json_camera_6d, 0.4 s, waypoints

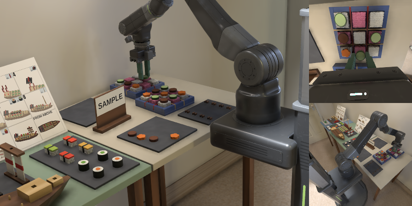R -44 -118 2195, 6 92 38, 67 -32 67, 30. Base. Camera 800, -6 -92 -38
{"arm": {"position": [-0.044, -0.118, 2.195], "rotation": [-0.740, -0.213, 0.638, 0.670, -0.318, 0.671], "gripper": 0.030}, "base": [0.000, 0.000, 0.000]}

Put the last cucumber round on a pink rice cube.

{"arm": {"position": [-0.045, -0.118, 2.194], "rotation": [-0.740, -0.211, 0.638, 0.669, -0.322, 0.670], "gripper": 0.028}, "base": [0.000, 0.000, 0.000]}
